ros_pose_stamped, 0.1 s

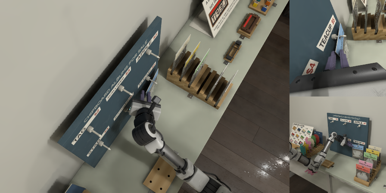R 884 -109 171, 57 -63 -53, -81 -55 -21, 14. Base. Camera 606 187 1162, 26 -27 -93, -73 -68 0
pose: {position: {x: 0.8837, y: -0.1086, z: 0.1712}, orientation: {x: 0.746, y: -0.454, z: 0.466, w: 0.141}}
gripper: {position: 0.0142}
base: {forward: 0.0000, left: 0.0000, turn_left: 0.000}

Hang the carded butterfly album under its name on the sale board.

pose: {position: {x: 0.8861, y: -0.1061, z: 0.1729}, orientation: {x: 0.739, y: -0.452, z: 0.485, w: 0.116}}
